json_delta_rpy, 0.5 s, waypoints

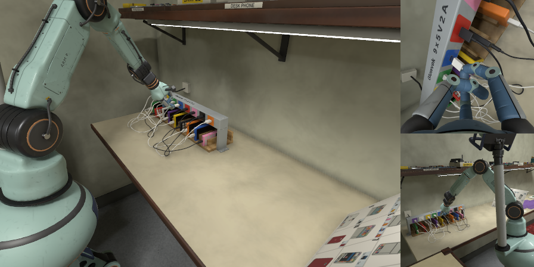R 553 262 135, 59 0 -81, -81 9 -59, 12, tips 0 29 103, 5 -4 141, -5 -3 141. Base. Camera 7 -655 536, 55 70 -46, 79 -62 1

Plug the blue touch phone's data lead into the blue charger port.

{"arm": {"position": {"x": 5.7, "y": 4.0, "z": -5.3}, "grip": 0.13, "thumb": {"thumb_x": 0.0, "thumb_y": 0.9, "thumb_z": -0.2}, "index": {"index_x": -15.4, "index_y": -1.2, "index_z": -9.5}, "middle": {"middle_x": 14.9, "middle_y": -1.9, "middle_z": -9.3}}, "base": {"forward": 0.1, "left": 0.0, "turn_left": 0.0}}
